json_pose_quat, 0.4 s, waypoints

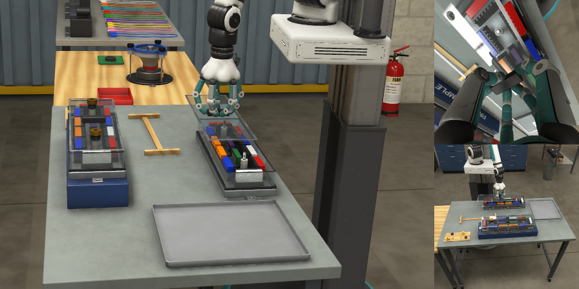R 353 244 991, 1 0 -100, -9 100 0, 18, tips 0 -17 146, 35 -11 146, 9 14 145, -9 14 145, -35 -11 146. Base. Camera 567 2098 1583, -11 -93 -35, -99 10 5
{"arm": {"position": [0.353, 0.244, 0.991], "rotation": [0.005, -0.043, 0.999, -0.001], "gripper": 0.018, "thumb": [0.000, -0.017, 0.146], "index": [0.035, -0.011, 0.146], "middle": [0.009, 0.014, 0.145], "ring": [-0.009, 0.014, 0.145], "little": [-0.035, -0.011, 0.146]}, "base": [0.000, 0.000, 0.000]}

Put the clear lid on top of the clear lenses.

{"arm": {"position": [0.311, 0.290, 0.975], "rotation": [0.000, -0.048, 0.999, 0.001], "gripper": 0.003, "thumb": [0.000, 0.006, 0.131], "index": [0.002, -0.003, 0.129], "middle": [-0.002, -0.011, 0.127], "ring": [0.002, -0.012, 0.127], "little": [-0.002, -0.003, 0.129]}}
